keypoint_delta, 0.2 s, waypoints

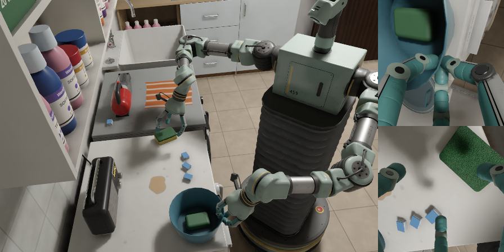R -138 876 977, -37 90 -22, 74 43 51, 93, tips 0 -55 147, 47 27 147, -47 27 147. L 73 895 538, -43 89 13, 68 23 70, 1, tips 0 7 147, 9 -6 147, -7 -3 146. Camera 976, -3 66 75, 100 5 0

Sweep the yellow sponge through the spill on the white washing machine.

R490505536489500511507503498t500499500i500500500m500501500 L500500500497499496503501503t500493496i487508492m510504495
